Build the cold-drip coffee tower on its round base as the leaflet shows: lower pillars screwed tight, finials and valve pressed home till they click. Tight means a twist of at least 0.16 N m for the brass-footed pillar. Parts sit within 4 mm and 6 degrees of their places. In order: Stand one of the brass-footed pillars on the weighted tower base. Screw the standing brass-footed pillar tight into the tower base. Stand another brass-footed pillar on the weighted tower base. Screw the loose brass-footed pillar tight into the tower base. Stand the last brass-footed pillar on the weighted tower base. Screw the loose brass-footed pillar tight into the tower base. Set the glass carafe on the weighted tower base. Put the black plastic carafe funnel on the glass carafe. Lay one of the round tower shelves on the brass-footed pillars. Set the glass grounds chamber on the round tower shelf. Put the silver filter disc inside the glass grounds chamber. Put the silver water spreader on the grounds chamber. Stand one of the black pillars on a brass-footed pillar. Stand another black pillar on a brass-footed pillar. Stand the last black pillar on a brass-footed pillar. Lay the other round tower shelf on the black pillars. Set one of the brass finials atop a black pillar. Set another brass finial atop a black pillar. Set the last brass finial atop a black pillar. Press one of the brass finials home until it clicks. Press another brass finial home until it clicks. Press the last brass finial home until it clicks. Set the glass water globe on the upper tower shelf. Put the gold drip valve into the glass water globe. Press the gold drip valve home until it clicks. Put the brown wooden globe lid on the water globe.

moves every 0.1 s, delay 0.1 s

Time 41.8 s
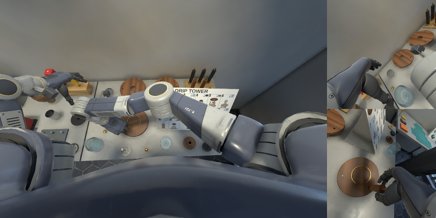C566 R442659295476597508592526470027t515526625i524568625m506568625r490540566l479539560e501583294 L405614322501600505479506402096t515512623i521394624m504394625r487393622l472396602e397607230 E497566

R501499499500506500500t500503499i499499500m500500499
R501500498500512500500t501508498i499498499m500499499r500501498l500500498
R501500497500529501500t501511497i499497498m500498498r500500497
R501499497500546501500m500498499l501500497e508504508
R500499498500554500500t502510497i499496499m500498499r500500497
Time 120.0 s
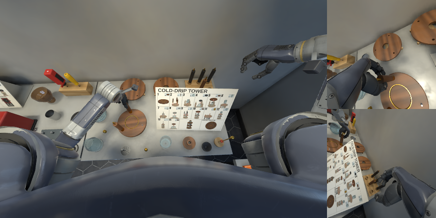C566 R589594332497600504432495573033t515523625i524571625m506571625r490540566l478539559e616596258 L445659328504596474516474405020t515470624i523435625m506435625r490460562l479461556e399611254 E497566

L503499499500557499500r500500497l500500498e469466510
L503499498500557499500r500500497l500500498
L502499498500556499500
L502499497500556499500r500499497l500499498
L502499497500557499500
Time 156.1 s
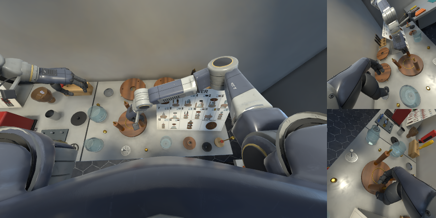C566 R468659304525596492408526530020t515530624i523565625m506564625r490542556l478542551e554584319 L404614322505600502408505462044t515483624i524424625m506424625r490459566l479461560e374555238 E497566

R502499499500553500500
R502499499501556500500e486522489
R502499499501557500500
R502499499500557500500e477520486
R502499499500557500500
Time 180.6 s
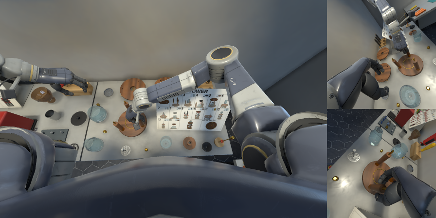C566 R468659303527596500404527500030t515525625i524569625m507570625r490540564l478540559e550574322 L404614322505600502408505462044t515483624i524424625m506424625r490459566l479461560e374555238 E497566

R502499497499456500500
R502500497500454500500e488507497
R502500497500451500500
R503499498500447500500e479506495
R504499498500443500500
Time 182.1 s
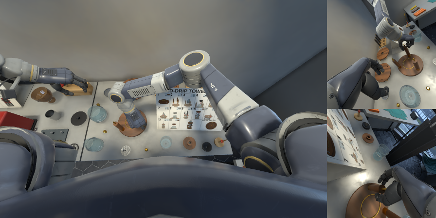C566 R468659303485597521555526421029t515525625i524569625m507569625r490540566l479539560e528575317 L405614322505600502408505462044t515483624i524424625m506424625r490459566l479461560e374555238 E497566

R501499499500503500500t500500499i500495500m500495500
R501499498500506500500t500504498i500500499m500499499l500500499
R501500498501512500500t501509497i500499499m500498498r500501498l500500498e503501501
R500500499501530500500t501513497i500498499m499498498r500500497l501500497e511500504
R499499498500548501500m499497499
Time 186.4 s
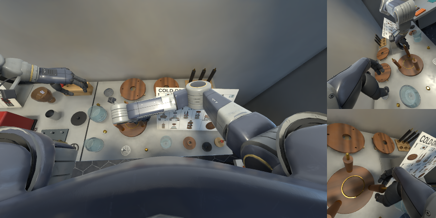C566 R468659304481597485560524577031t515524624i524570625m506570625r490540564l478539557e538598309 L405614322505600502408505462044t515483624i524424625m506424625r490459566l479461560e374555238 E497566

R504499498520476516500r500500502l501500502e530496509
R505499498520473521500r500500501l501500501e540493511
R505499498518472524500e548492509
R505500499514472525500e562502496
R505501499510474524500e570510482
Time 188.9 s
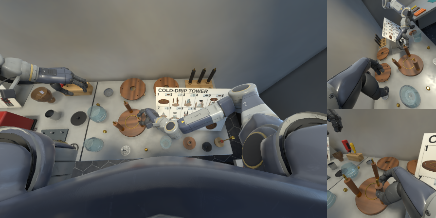C566 R469658303430571491484496599017t516532624i525564625m512564624r490540560l479539554e579599305 L404614322505600502408505462044t515483624i524424625m506424625r490459566l479461560e374555238 E497566

Rt505539479i496479492m494480491
R500499499500502501500e501505495
R501499498500509501500t505538480i496480492m495481491r500501499l500501499e502522479
R501499497500516500500t507537481
R501500497501519500500m499482492r500501499l500501499
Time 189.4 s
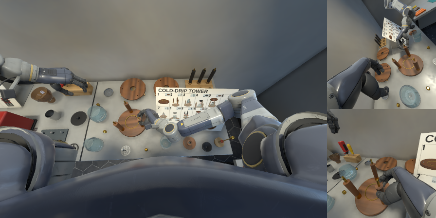C566 R469658303429571499496497600017t513533623i525564625m504564624r490541557l478541552e579607298 L404614322505600502408505462044t515483624i524424625m506424625r490459566l479461560e374555239 E497566

R500500498501520500500t508536482r500501499
R500499498500520500500
R500499498500520501500
R499499499501521501500
R499499499501521500500
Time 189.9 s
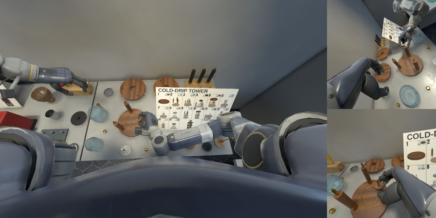C566 R469657303434571525532497595016t511534623i526564626m505564625r490542556l478541551e569622282 L404614323505600502408505462044t515483624i524424625m506424625r490459566l479461560e374555239 E497566

R499499499501520500500t511534484i495479491m500481491r499501499e474520458
R498499499502519501500e474516455
R498499500502516501500e478513453
R501501499501512500500t514533484m499480490
R502502500501510500500
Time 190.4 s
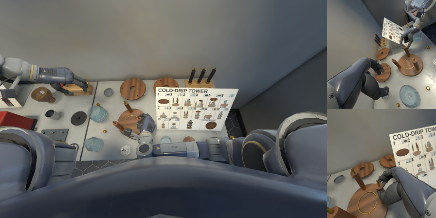C566 R469657303445571543559497581015t510535622i527565626m507564625r489543556l478542551e558629261 L404614323505600502408505462044t515483624i524424625m506424625r490459566l479461560e374555239 E497566

R500501500501509501500i494477490e485498514
R500501501501499501500e501502485
R500501502501489501500t513533484m497481490e517504442
R499500503501484501500e514498414
R499500502501482500500t513534482
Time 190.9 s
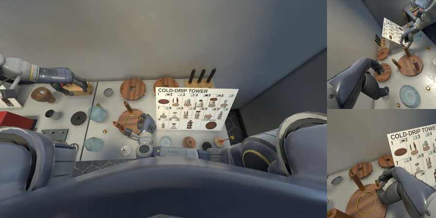C566 R469658303442571539553497584016t514533623i527564625m507563624r489543556l478542551e560630242 L404614323505600502408505462044t515483624i524424625m506424625r490459566l479461560e374555239 E497566

R499499502501487500500
R498499501502493501500t511536482m498484492
R497499500
Rt510538481
Rt509534485i494479492m500487494
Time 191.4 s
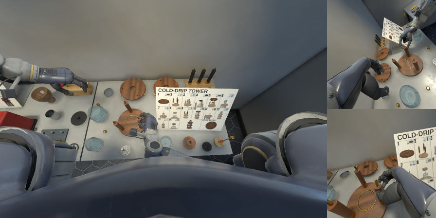C566 R470658303438571533544496590016t516532623i526564625m505561623r489543556l478542551e561627230 L404614323505600502408505462044t515483624i524424625m506424625r490459566l479461560e374555239 E497566

Rt504516495i497491497m500494498
Rt500499500i501500500m500501500
Rt500498500i502502500m500502500
Rt500497500i501503500m500504500
Rt501497500i500503500m500505501
Rt500490500i499509500m500511501r500499502l500499501
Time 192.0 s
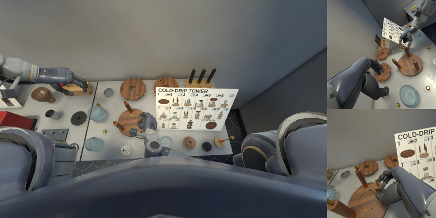C566 R469658303438571533543496590023t515528624i527567625m505565624r489543556l478542551e561627231 L404614323505600502408505462044t515483624i524424625m506424625r490459566l479461560e374555239 E497566

Rt500488500i498509500m501516501r500498506l501498505
Rt500491500m501510501r500499505l500499504
Ri498503500m501504501r500499503l501499503
Rr500500502l500500502
hold
Rr500500502
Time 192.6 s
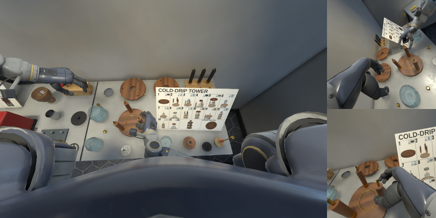C566 R469658303437571533543496590045t515517624i524576625m506577625r490541562l478540556e561627231 L404614323505600502408505462044t515483624i524424625m506424625r490459566l479461560e374555239 E497566

Rr500500502l501500502
R501499499
Rr500500502
R501498499r500500502l500500502
R501494499
R501488499
R501479500r500499501
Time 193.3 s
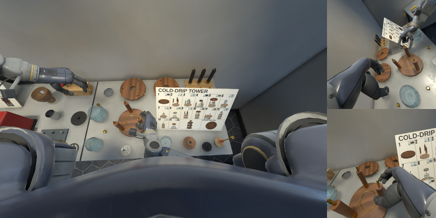C566 R469655303437570533543496590045t515517624i524576625m506577626r490541565l478539559e561627231 L404614323505600502408505462044t515483624i524424625m506424625r490459566l479461560e374555239 E497566

R501472500
R501467499
R501467498
R501472499
R501479499
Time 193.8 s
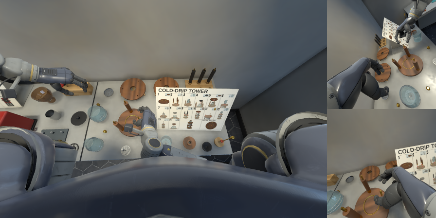C566 R469639303437571533543496590045t515517624i524576625m506577626r490540566l478540560e560629238 L404614323505600502408505462044t515483624i524424625m506424625r490459566l479461560e374555239 E497566

R501488499
hold
R501499499
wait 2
R501499500
R500497501500499500500
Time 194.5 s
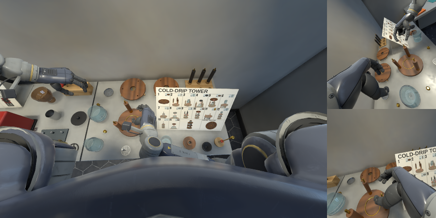C566 R469636303437571533543496590045t515517624i524576625m506577626r490540566l478540560e560629241 L404614323505600502408505462044t515483624i524424625m506424625r490459566l479461560e374555239 E497566

R497494502501498501500
R495490504501496501500
R493487505501495501500
R491485506502493501500
R490482506503491501500e499500529
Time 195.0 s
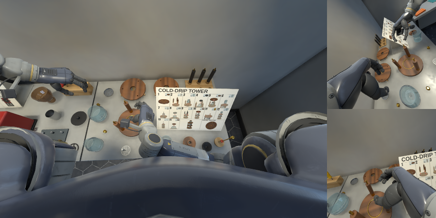C566 R465631306434569530537495593045t515517624i524576625m506577626r490540566l478540560e559630249 L404614323505600502408505462044t515483624i524424625m506424625r490459566l479461560e374555239 E497566

R490480505503490500500e500498536
R492481504504489498500e502496541
R492482501505487497500e504493543
R495484500505486495500e506489546
R497487498505484493500e508485547
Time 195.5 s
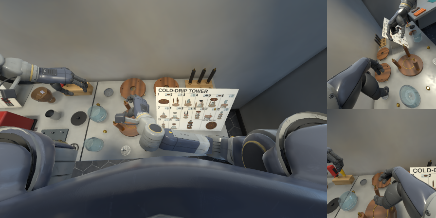C566 R460622307431570521516487598045t515517624i524576625m506577626r490540566l478540560e560627271 L404614323505600502408505462044t515483624i524424625m506424625r490459566l479461560e374555239 E497566

R501491496505484490500e510481547
R506496495505484488500e512476546
R510501494505484486500e514473543
R515506495505485485500e515470540
R520509495504486483500e516468537
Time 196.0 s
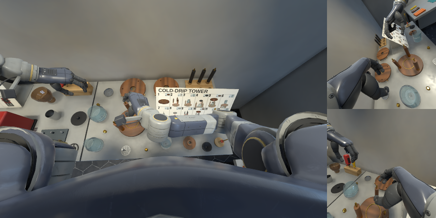C566 R462620305443582509483478596045t515517624i524576625m506577626r490540566l478540560e567614295 L404614322505600502408505462044t515483624i524424625m506424625r490459566l479461560e374555239 E497566

R525512496503488482500e516466533
R529513497503489481500e516465528
R531514498503490481500e515466524
R531514498502492482500e514468520
R531513499501494484500e513471515
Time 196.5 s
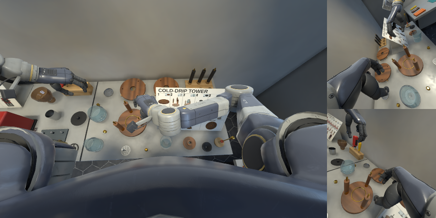C566 R478628304473596505456483588045t515517624i524576625m506577626r490540566l478540560e576596309 L404614322505600502408505462044t515483624i524424625m506424625r490459566l479461560e374555238 E497566

R529511500500495486500e512474512
R526508500500496488500e509478509
R521505500500497490500e506482507
R515504500500498493500e504487504
R508502500500499496500
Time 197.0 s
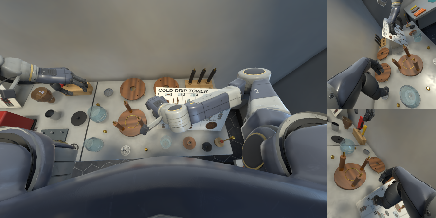C566 R492633304495600504447494584045t515517624i524576625m506577626r490540566l478540560e580585313 L404614322505600502408505462044t515483624i524424625m506424625r490459566l479461560e374555238 E497566

R503500499
R501500499
hold
hold
R494495496500498500500t500495501i500505500m500505500
R485491493500496500500t500486501i500514500m500513500
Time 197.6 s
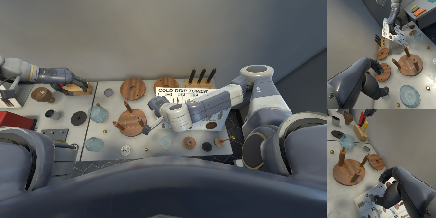C566 R493633304497600504446495584045t515517624i524576625m506577626r490540566l478540560e579584314 L404614322505600502408505462044t515483624i524424625m506424625r490459566l479461560e374555238 E497566

R471490490500493500500t500485501i500515500m500514500e467499511
R459492486500490500500t500489500e455500511
R449495482501488500500e447501509
R443498479500486500500e444500505
R441500478500485501500m500501500e446498501
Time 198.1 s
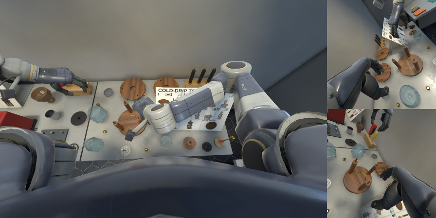C566 R472630297497600504432495573075t515502625i524592625m507591626r490540566l478540560e554585319 L404614322505600502408505462044t515483624i524424625m506424625r490459566l479461560e374555238 E497566

R441502479500486501500e448497497
R442504479500486501500e451497493
R442506480500486501500e454496490
R442509480500485501500e455496486
R442512480500485502500e457497483
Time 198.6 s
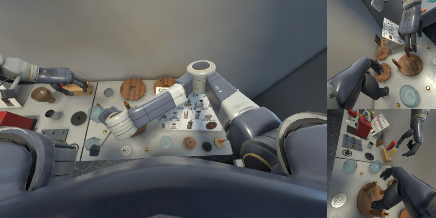C566 R439632286497600502415496552076t515501625i524592625m507592626r490540566l478540560e527582314 L404614322505600502408505462044t515483624i524424625m506424625r490459566l479461560e374555239 E497566

R443516481500486502500e459499479
R444519481501487501500e460500475
R447525482501487501500e461503470
R451531484500488502500e465505467
R463536488500491502500
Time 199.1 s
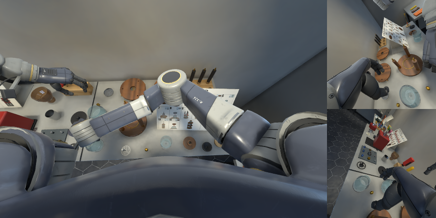C566 R409643275497600502404496529076t515501625i524592625m507592626r490540566l478540560e505582299 L405614322505600502408505462044t515483624i524424625m506424625r490459566l479461560e375555239 E497566

R475538492500494502500
R488534497500497502500
R497525500
R501513501501500501500
hold
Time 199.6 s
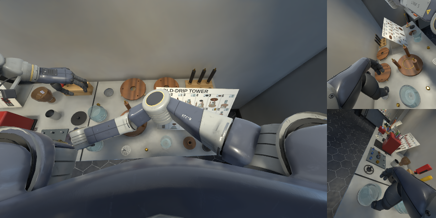C566 R399660272495600501402495521076t515501625i524592625m507592626r490540566l478540560e500588289 L405614323505600502408505462044t515483624i524424625m506424625r490459566l479461560e375555239 E497566

R501500500
hold
hold
R501502500
R501506500
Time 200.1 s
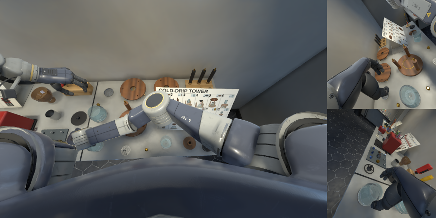C566 R399661272495600501402495521076t515501625i524592625m507592626r490540566l478540560e499588289 L405614323505600502408505462044t515483624i524424625m506424625r490459566l479461560e375555239 E497566

R502512500
R502517499
R502517499
R501513499
R501507500
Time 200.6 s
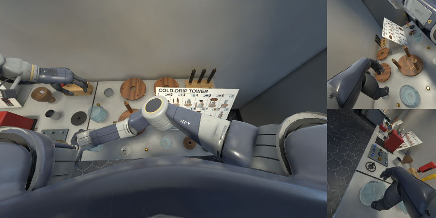C566 R399668273495600502402495521076t515501625i524592625m507592626r490540566l478540560e499592285 L405614322505600502408505462044t515483624i524424625m506424625r490459566l479461560e375555239 E497566

hold
R502500499
hold
Rt500503500i500496500m500496500
Rt500504500i500495500m500495500
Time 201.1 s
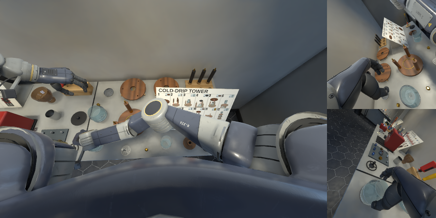C566 R399670273495600501402495521076t515501625i524592625m507592626r490540566l478540560e499592284 L405614323505600502408505462044t515483624i524424625m506424625r490459566l479461560e375555239 E497566

hold
Rt500504500i500495500m500495500
Rt500504500i500495500m500495500
Ri500495500m500495500
Rt500503500i500495500m500495500
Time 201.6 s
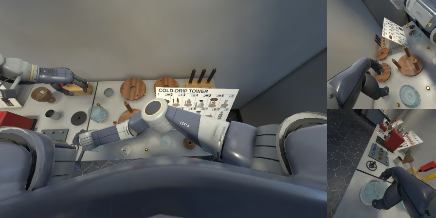C566 R399670273495600502402495521062t515507625i524584625m506584626r490540566l478540560e499592284 L405614323505600502408505462044t515483624i524424625m506424625r490459566l479461560e375555239 E497566

Rt500504500i500495500m500495500
Ri500495500m500495500
Rt500504500i500495500m500494500
Rt500499500i500495500m500494500
Ri500495500m500494500
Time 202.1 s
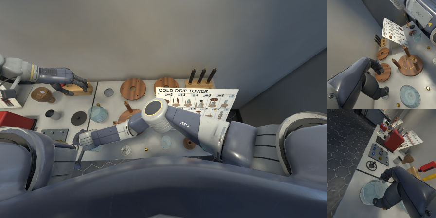C566 R399670273495600502402495521051t515511625i524577625m506577626r490540566l478540560e499592284 L405614323505600502408505462044t515483624i524424625m506424625r490459566l479461560e375555239 E497566

Rt500503500i499499500m500498499
Rt500512499i499498499m500497498r500500498l501500499
Rt501519498i499496499m500495498r500500497l501500497
Rt501520498i499493499m500493498
Ri499491499m500490498r500500497
